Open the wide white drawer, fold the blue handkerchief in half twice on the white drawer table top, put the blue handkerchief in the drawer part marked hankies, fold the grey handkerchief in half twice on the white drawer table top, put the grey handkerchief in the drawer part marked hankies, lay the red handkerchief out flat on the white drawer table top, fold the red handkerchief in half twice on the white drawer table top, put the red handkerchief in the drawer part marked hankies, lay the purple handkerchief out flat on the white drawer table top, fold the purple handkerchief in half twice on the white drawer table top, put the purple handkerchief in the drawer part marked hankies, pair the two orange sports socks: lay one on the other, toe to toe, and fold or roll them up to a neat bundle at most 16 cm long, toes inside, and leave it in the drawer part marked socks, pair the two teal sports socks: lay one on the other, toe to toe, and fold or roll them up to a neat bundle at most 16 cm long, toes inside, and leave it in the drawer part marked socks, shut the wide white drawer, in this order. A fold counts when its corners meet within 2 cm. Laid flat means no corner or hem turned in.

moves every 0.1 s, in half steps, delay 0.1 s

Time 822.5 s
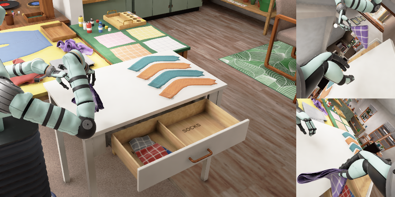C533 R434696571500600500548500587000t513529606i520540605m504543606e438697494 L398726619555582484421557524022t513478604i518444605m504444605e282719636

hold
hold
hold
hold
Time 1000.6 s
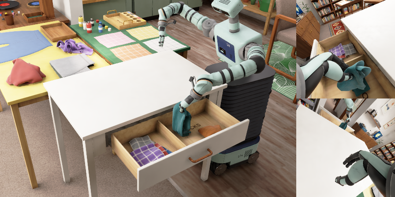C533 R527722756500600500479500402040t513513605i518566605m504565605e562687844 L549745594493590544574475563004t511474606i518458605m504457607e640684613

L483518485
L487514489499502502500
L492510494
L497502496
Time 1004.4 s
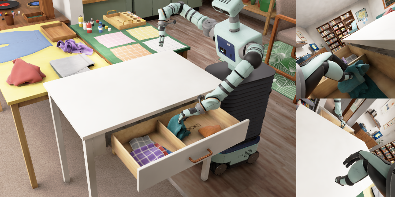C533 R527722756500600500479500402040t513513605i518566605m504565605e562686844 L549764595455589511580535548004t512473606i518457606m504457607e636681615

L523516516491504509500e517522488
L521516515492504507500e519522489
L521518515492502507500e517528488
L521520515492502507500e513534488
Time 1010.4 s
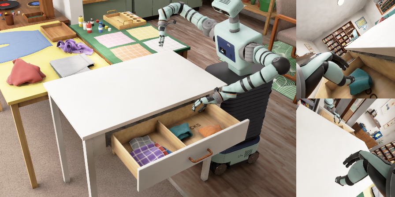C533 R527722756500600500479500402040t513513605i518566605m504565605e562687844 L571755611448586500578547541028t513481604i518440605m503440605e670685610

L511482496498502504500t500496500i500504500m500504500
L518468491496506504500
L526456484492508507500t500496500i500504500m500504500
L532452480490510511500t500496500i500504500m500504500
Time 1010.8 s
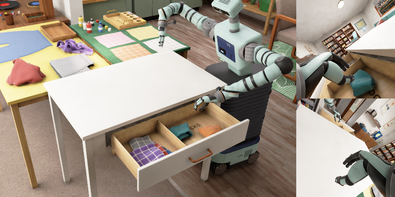C533 R527722756500600500479500402040t513513605i518566605m504565605e562687844 L574750608446584499578551537021t513478604i518444605m503444605e677684612

L537462476491512513500t500496500i500504500m500504500
L538476472492514512500i500504500m500504500
L541488467492512512500t500496500i500504500m500504500
L543494463492510512500t500496500i500504500m500504500
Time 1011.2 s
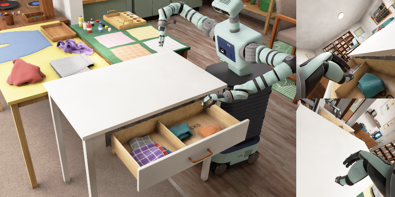C533 R527722756500600500479500402040t513513605i518566605m504565605e562687844 L581744603439579498576559527014t513474604i518448605m503448605e686684614

L546496461493512514500t500496500i500504500m500504500
L547496459493512514500t499496500i500505500m500504500
L547496459494512513500t499496500i500505500m500504500
L547498459492512512500t500496500i500505500m500504500
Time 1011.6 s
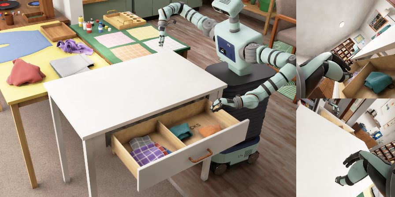C533 R527722756500600500479500402040t513513605i518566605m504565605e562687844 L590744594431573499571568517004t513469604i518453605m503453605e691684617

L549498460492512512500t500496500i500504500m500505500
L549498460494512513500t500496500i500503500
L551502461494512513500t500497499i500503499m500501500
L554504460496510513500t501491497i499507497m500502499
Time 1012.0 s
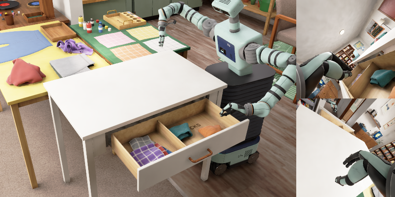C533 R527722756500600500479500402040t513513605i518566605m504565605e562687844 L601744584425566502566575507000t512466605i518457606m503458605e692684617

L556508459496508512500t501491497m500502499
L555512461496508512500t501496499i500504499m500501500
L555516462496508512500
L549520464496508512500i500504499e458536477
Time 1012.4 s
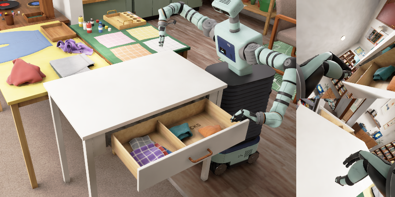C533 R527721756500600500479500402040t513513605i518566605m504565605e562687844 L613746575420559506560580501000t512465604i518457606m503458605e687686614

L538524472497508514500t501496499e457546479
L529530479497506514500e459556479
L517538484497506510500t501496499i500502499
L510548489498504508500
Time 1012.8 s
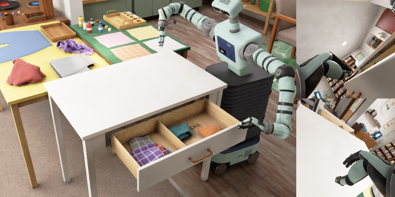C533 R527722755500600500479500402040t513513605i518566605m504565605e562687844 L621754569415552512552586495000t512465605i518458605m503458605e676699609

L504558493498504508500t501497499
L501564498498504508500
L495560506
L487550513
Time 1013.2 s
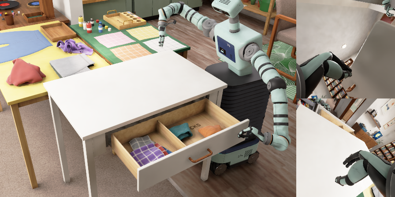C533 R527722755500600500479500402040t513513605i518566605m504565605e562687844 L621767568413548514547588493000t512466605i518460605m503458605e670716608

L482536518499498502500
L484520519m500501500
L492508512t500496499i500499500
L497500505
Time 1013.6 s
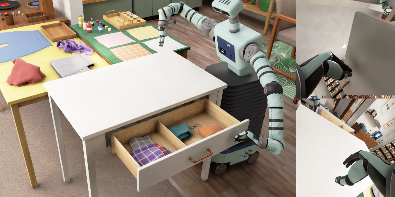C533 R527721755500600500479500402040t513513605i518566605m504565605e562687844 L618773571413547514546588493000t512466605i518460605m503459605e668720609

hold
Lt501497498
hold
Lt501496498
Lt501495499i501500500
L497496505m500501499
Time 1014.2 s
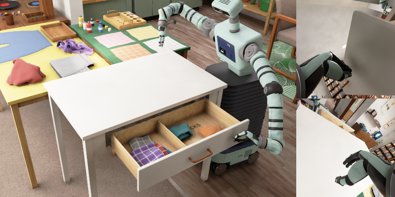C533 R527722755500600500479500402040t513513605i518566605m504565605e562687844 L618773571413547514547588493000t512467604i518460605m503459605e668720609

L492496512500502500500
L488496521t501496499i500499500
L484496528499502502500
L481496529t500497499e490486497
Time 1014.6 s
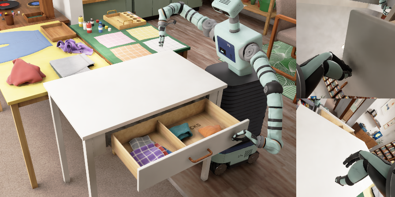C533 R527722755500600500479500402040t513513605i518566605m504565605e562687844 L616773573413547514546588493000t512466604i519460605m503459605e668718608

L479498534500504500500
L478498536500504500500
L478498536499504502500
L480500535499504502500
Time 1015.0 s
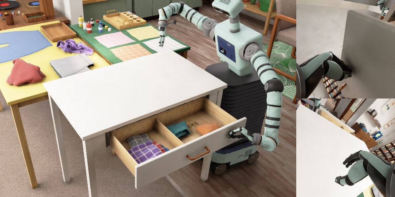C533 R527721755500600500479500402040t513513605i518566605m504565605e562687844 L613773579413546515546589492000t511467605i518461604m503459605e667714608

L480500535i501497501
L480500535502504501500
L479498537501504503500
L478498536
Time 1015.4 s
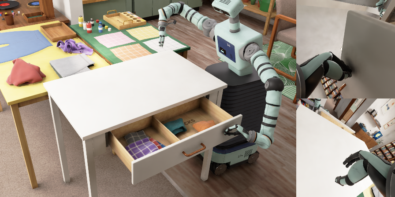C533 R527721755500600500479500402040t513513605i518566605m504565605e562687844 L608774585412545517544589491000t511467605i518461604m503459605e667712608

L479498537500504500500
L480500535500504500500
L480500535501504503500
L479500537e485500499
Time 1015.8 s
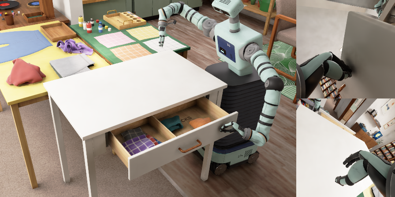C533 R527721755500600500479500402040t513513605i518566605m504565605e562687844 L604774592412544518543590491000t511467605i518461604m503459605e667711608

L478500536500504500500i501497501
L478498536500504500500t501497498
L480498535501504503500
L480500535t501496499
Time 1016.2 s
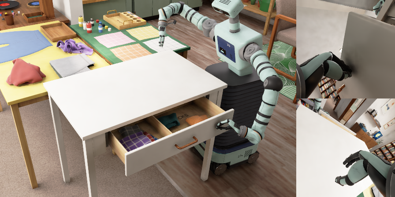C533 R527721755500600500479500402040t513513605i518566605m504565605e562687844 L600774599412544520542590490000t511467604i518461604m503459605e665710607

L479500537500504500500t501496499
L479500537499504502500i501497500
L479498537
L480498535502504501500
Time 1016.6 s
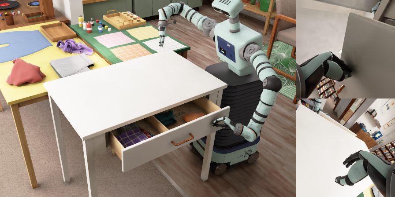C533 R527721755500600500479500402040t513513605i518566605m504565605e562687844 L596774605412542522541591489000t511467604i518461605m503459605e664710607

L479500534
L479500537499504502500
L479498537
L478500536500504500500t500496499i501496501e479506501
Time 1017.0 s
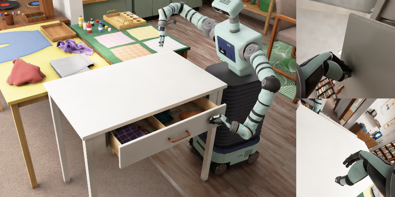C533 R527721755500600500479500402040t513513605i518566605m504565605e562687844 L592775611412541524540591489000t511467604i518462604m503459605e662711607

L478500536502504501500i501496501e477506502
L479500537i501496501e479508501
L479500537499502502500t501496498
L480500535499504502500
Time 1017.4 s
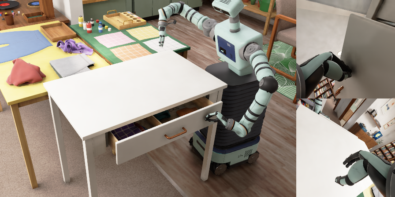C533 R527721755500600500479500402040t513513605i518566605m504565605e562687844 L588775618412540526539592489000t510467604i518462604m503459605e659711607

L479498534501504503500
L478498536
L478500536500504500500
L478500536t501497499
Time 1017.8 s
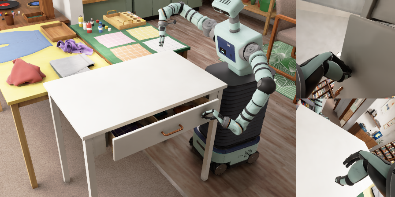C533 R527721755500600500479500402040t513513605i518566605m504565605e562687844 L583775624412539527537592488000t510467603i518462604m503459605e657713608

L480500535501502503500
L480500535501502503500
L480500535499504502500i501495501
L482498531i501495501
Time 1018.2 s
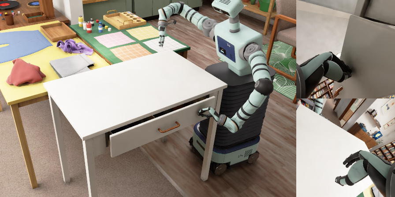C533 R527722755500600500479500402040t513513605i518566605m504565605e562687844 L579776631412538529536593488000t510467604i518462604m503459605e654715608

L486498524500502500500
L492498516
hold
hold
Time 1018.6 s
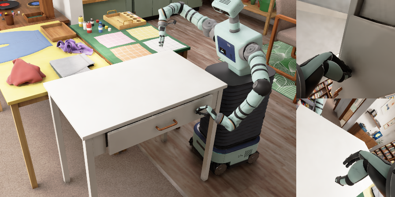C533 R527721755500600500479500402040t513513605i518566605m504565605e562687844 L577776635412538530536593487000t510467603i518462604m503459605e652716608

Lt500497499
L496498507
L495498511
L494498513
L495498511
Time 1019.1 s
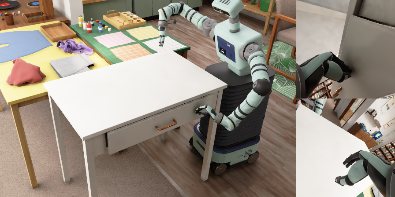C533 R527721755500600500479500402040t513513605i518566605m504565605e562687844 L576776636412538530536593487000t510467603i518462604m503459605e652716608

L495498511e485504504
L494498513
L494498513
L495498511i502495501
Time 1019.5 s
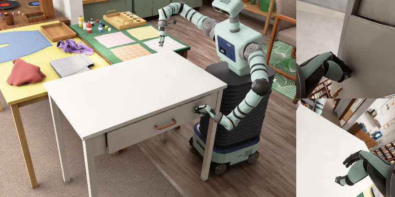C533 R527721755500600500479500402040t513513605i518566605m504565605e562686844 L575776637412538530536593487000t510467603i518462604m503459605e651716609

L495498511
L494498513
L496498513i501495501
L496498512i501495501
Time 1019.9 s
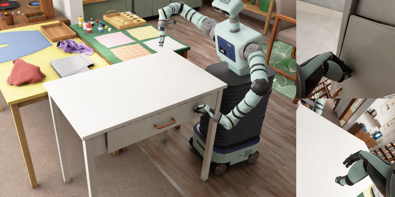C533 R527722755500600500479500402040t513513605i518566605m504565605e562686844 L575776638412538530536593487000t510467603i518462604m503459605e650716609

L495498511t501496499i501495501
L495498511
L495498511
L494498513
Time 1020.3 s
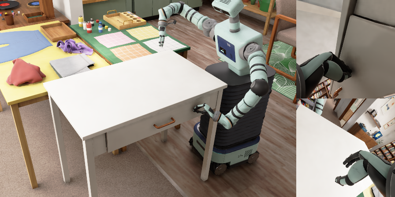C533 R527721755500600500479500402040t513513605i518566605m504565605e562686844 L574776639412538530536593487000t510467603i518462604m503459605e650716609

L494498513
L494498513t501497499
L494498513
L494498513
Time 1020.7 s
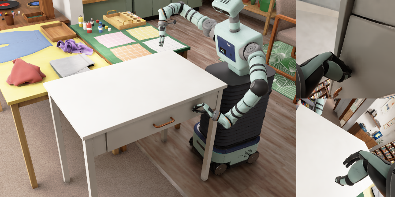C533 R527721755500600500479500402040t513513605i518566605m504565605e562686844 L573776641412538530536593487000t510467604i518462604m503459605e649716609

L495498511
L495498511
L494498513
L493498514
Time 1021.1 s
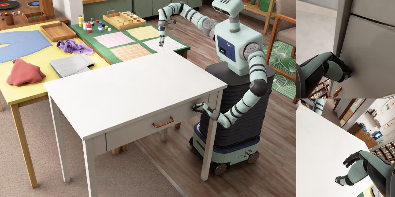C533 R527721755500600500479500402040t513513605i518566605m504565605e562686844 L572776642412538530536593487000t510468604i518463604m503459605e649717609

L501498503
Li502493502
Lt501497499i502494501
Li502494501
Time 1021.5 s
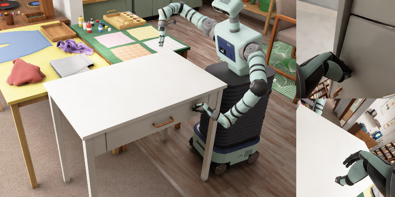C533 R527722756500600500479500402040t513513605i518566605m504565605e562686844 L573776642413538530536593487000t510467603i518463604m503459605e649717609

Li502494501
hold
L501498503t500498499i502493501m500499500
L510498494t500507501i503485504m500490502
L517498484502500501500t500523502i503471505m499477503
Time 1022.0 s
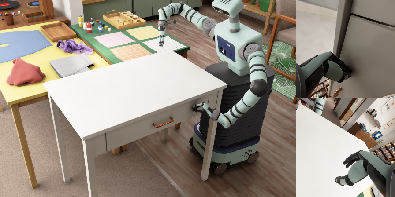C533 R527721755500600500479500402040t513513605i518566605m504565605e562686844 L573776641413538530536593487000t510467603i519462604m503459605e649717609

L527496473t501532501i502466502m500472501
L535494466i500474499
L537492462500496500500t501514499i498484498m501486498
L538490465499494497500t501504499i498489497m501492499
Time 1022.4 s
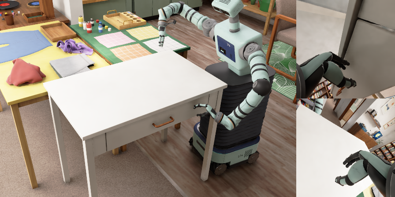C533 R527722756500600500479500402040t513513605i518566605m504565605e562686844 L579775635412538530536593488054t511497605i521429608m503431606e655715608

L540484469499494497500i498492497
L541480471499494497500
L540480473499494497500
L539480475499494497500i500501499e525474499
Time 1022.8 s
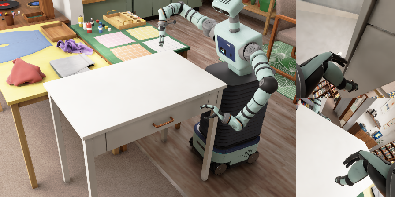C533 R527722756500600500479500402040t513513605i518566605m504565605e562686844 L586773628412540526538592489062t512498604i519422607m504425606e661710607

L538478477499492497500e522472500
L538476477499490497500t501499501i499503500
L540474478500490496500
L541472480500490496500t501499500
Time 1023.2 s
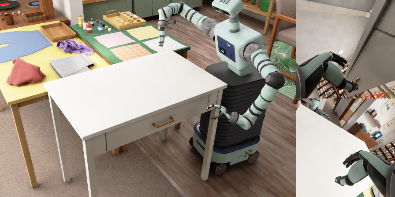C533 R527722756500600500479500402040t513513605i518566605m504565605e562686844 L596768622412543519542590491061t512498604i518424606m504425606e670702608

L540472482500490496500
L539472484498492495500
L530476488499494497500
L520482492500496500500
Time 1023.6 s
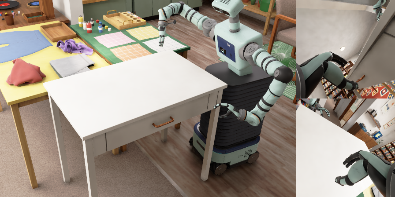C533 R527722756500600500479500402040t513513605i518566605m504565605e562686844 L604763618412546513546589494060t513497604i518424606m504425606e677696609

L511490496500498500500
hold
hold
hold
L502496501498500495500
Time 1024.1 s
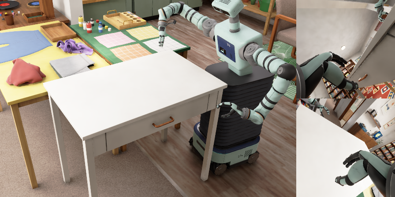C533 R527722756500600500479500402040t513513605i518566605m504565605e562687844 L606761617412547511546589495060t513497604i518424606m504425606e680694610

L504496500499498488500
L507494499498498481500
L508494497497498479500
L509494496498496477500
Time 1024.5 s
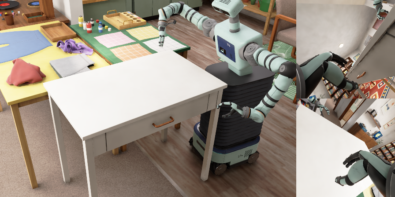C533 R527722755500600500479500402040t513513605i518566605m504565605e562686844 L607761616416554510554584494060t513497604i518424606m504425606e683690612

L508494497498496477500
L508494497496498476500
L508492497496498476500
L508492497498496477500
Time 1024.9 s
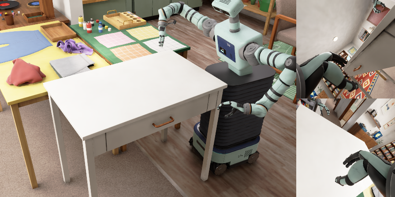C533 R527722756500600500479500402040t513513605i518566605m504565605e562687844 L609761615427568507568573494060t513497604i518424606m504425606e690685616

L508494497498498477500
L508494497499498475500
L508494497499496475500
L507494499498496477500
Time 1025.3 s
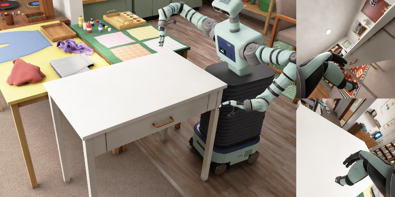C533 R527722756500600500479500402040t513513605i518566605m504565605e562687844 L611761614443582504582557495060t513497604i518424606m504425606e696679621

L505494498497498479500
L505496498498498481500
L505496498497498487500
L503496499498500495500
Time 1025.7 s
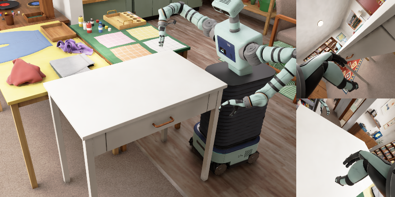C533 R527722756500600500479500402040t513513605i518566605m504565605e562687844 L612761614455589502589545497060t513497604i518424606m504425606e698677623

hold
hold
L502496501500500500500
hold
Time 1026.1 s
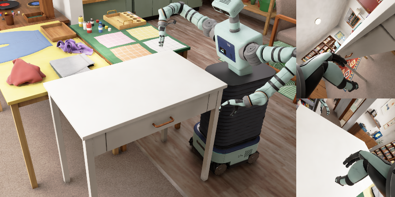C533 R527722756500600500479500402040t513513605i518566605m504565605e562687844 L612761613457590501590543496060t513497604i518424606m504425606e698676623

hold
hold
hold
hold
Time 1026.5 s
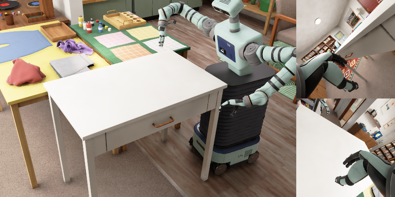C533 R527722756500600500479500402040t513513605i518566605m504565605e562687844 L613760613458591501590542496060t513497604i518424606m504425606e698676623

hold
hold
hold
hold
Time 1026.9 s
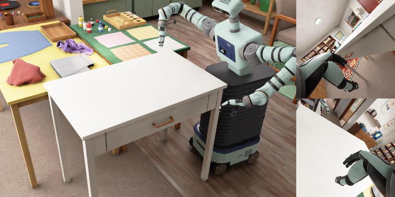C533 R527722756500600500479500402040t513513605i518566605m504565605e562687844 L613760613458591501590542496060t513497604i518424606m504425606e698676623

done
